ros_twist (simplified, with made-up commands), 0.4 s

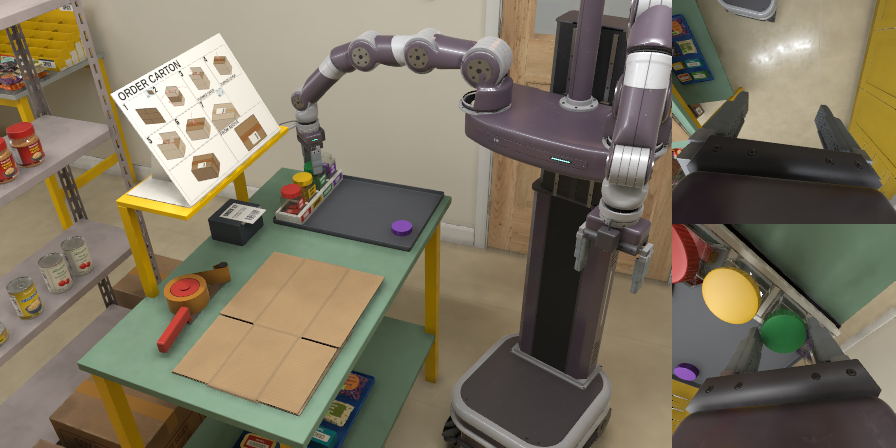R 199 -708 109, -1 1 -100, -38 -93 -1, 65. L 399 302 304, 0 0 -100, 0 100 0, 94. Base. Camera 1380 639 1080, -57 -61 -56, -69 72 -8

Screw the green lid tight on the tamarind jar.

right_twist: {linear: {x: 0.000, y: 0.000, z: 0.028}, angular: {x: 0.00, y: -0.02, z: 1.68}}
right_gripper: {position: 0.065}
left_twist: {linear: {x: 0.000, y: 0.000, z: 0.000}, angular: {x: 0.00, y: 0.00, z: 0.00}}
left_gripper: {position: 0.094}
cmd_vel: {linear: {x: 0.000, y: 0.000}, angular: {z: 0.000}}
